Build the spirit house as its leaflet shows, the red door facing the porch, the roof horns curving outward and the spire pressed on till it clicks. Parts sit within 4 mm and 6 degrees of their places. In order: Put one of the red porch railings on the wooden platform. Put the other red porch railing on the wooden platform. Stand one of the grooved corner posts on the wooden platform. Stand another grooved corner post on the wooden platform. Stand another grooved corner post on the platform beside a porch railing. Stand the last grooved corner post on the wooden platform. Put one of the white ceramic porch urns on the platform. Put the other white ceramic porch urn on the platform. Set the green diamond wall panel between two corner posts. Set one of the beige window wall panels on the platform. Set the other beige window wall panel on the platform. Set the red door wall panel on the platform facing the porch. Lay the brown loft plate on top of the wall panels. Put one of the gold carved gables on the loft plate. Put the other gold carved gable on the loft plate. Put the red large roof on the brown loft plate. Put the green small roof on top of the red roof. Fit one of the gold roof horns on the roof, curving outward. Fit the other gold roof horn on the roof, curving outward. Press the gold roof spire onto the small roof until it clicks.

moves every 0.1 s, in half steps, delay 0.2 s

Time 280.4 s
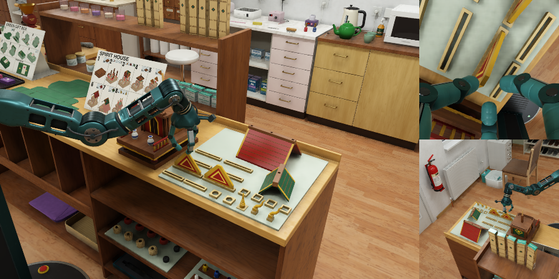C530 R482666521500600500443500418028t500478652i520511653m481511652e412635495

R500542500
R500534500
R500522500
hold
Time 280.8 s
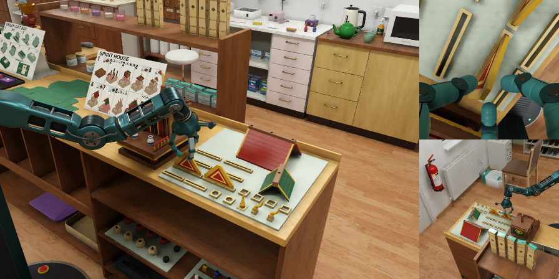C530 R482675521500600500443500418031t500476652i521512653m480512652e410639494

hold
hold
R500500500t500505500i495497500m504498500
hold
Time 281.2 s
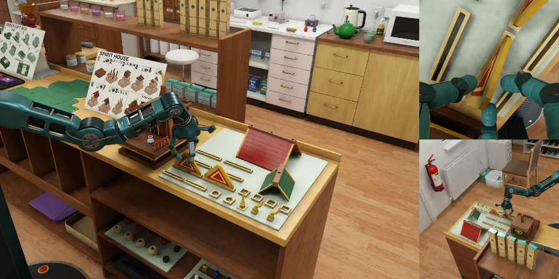C530 R482677521500600500443500418031t500476652i521512653m480512652e410639494

Rt500505500i495497500m504498500
Rt500505500i495497500m504498500
Rt500505500i495497500m504498500
Rt500505500i495497500m504498500
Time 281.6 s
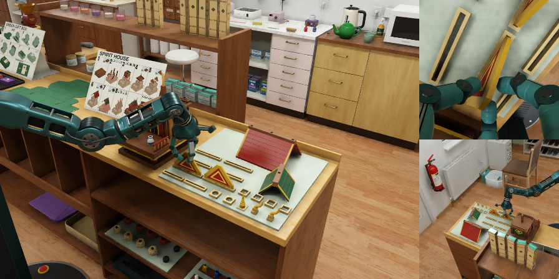C530 R482677521500600500443500418019t500482653i515509653m484509652e410639494

Rt500505500i495497500m504498500
Rt500503500i495497500m504498500
Rt500500499i499499499m504497500
Rm505497500
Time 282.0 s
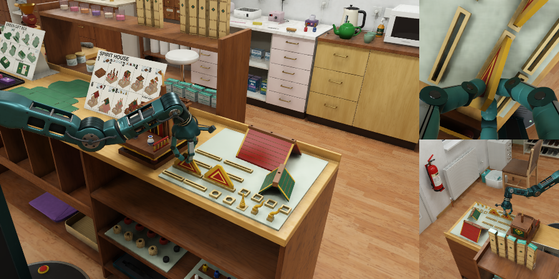C530 R482677521500600500443500418010t500487653i511506654m488507653e410639494

Rt500500499m505497499
hold
Rt500506498i493496497m505497497
Rt500511495i488493493m510494493
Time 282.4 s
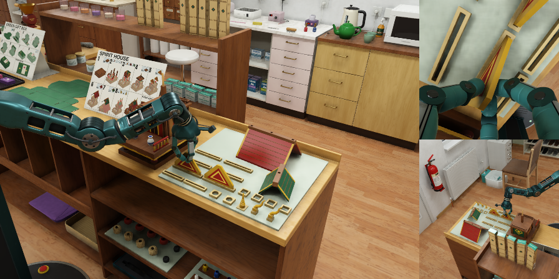C530 R482677521500600500443500418008t500485653i510506652m492505653e410639494

Rt500514493i485491491m514492490
Ri488493492m513492491
R500494500t500512494i488493492
R500484500
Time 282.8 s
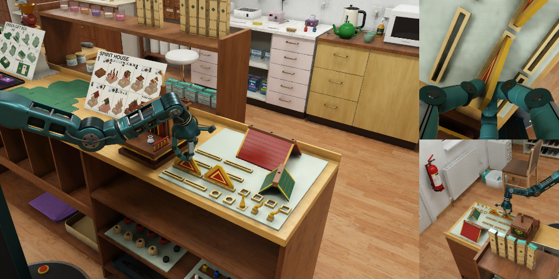C530 R482677521500600500443500418002t500486652i506504651m494504651e410639494

R500466503
R500448510500504500500
R502432522502508499500
R502420534502510499500
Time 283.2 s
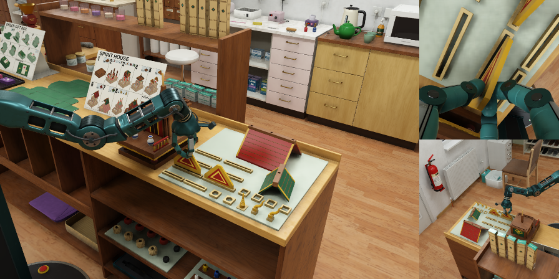C530 R482670522501600500442501418002t500486652i506504651m494504651e411636495

R502412544502512499500
R503410546502512499500
R503412546502512499500
R503414543502514499500
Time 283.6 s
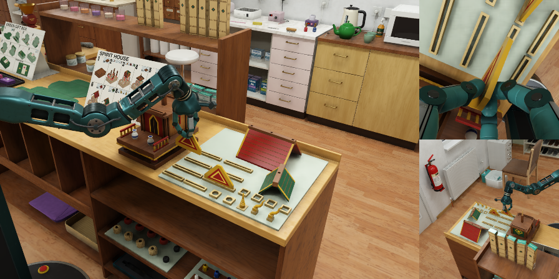C530 R483652531502600502436502423002t500486652i506504651m494504651e414626501

R503412546503514498500
R503412546503514498500
R502414544503512498500
R502420542502512499500
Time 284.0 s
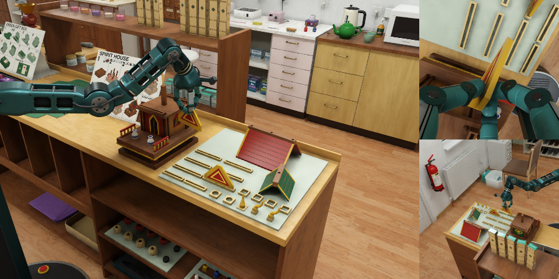C530 R484633540503600503428505430002t500486652i506504651m494504651e416610508

R503430533500510497500
R501444527500508497500
R501464517
R502482509502502499500
